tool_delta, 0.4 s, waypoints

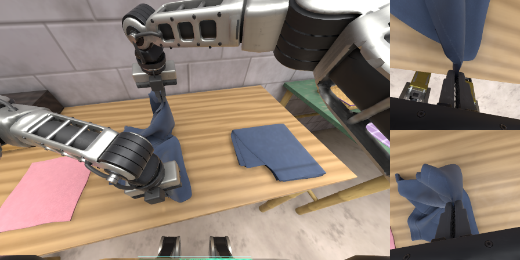R -115 260 382, -5 97 25, 98 0 20, 4. L -77 389 115, 14 99 3, 97 -14 20, 4. Base. Head 0 48. Camera 1306, 0 74 67, 100 0 0

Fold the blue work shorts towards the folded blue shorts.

R498499498500500500497 L499500500500500500496 B500500500
